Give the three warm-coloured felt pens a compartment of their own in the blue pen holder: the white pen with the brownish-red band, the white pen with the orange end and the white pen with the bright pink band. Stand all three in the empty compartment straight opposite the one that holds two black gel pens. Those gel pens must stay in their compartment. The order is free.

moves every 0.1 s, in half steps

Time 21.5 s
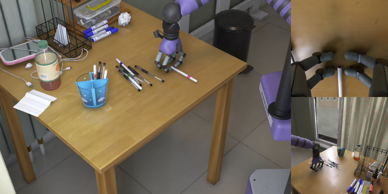C541 R519763602498600501572500570016t518484631i518516631m482517630r482484630e596669619

Ri500495500m500496501r500504501
R502504500t500503500i500495500m500496501r500504501
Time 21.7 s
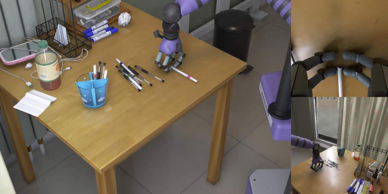C541 R519763602498600501572500570011t518486631i518513630m482515630r482486630e596669619

Rt500503500i500495500m500496501r500504501
Rt500503500i500495500m500496501r500504501
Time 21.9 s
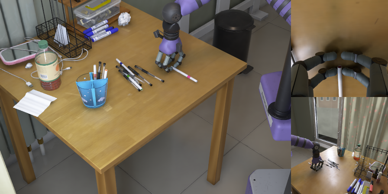C541 R519763602498600501572500570007t518488631i518511631m482513630r482488630e596669619

Rt500504500i500495500m500496501r500505501
Rt500504500i500495500m500500501r500500501
